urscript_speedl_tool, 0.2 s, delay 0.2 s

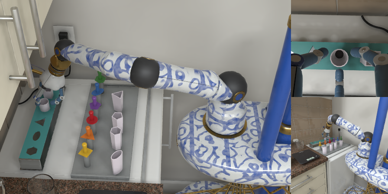R -381 1135 1227, -43 90 1, 48 21 85, 49, tips 0 -32 147, 29 16 147, -28 16 147. Base. Camera 2091, 0 68 74, 100 0 0

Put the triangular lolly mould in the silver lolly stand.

speedl(in_tool([-0.129, 0.120, -0.138, -0.01, 0.03, 0.04]), a=5)
rq_move(167)
set_thumb([0.000, 0.000, 0.000])
set_index([0.000, 0.000, 0.000])
set_middle([0.000, 0.000, 0.000])
set_base([0.000, 0.000, 0.00])
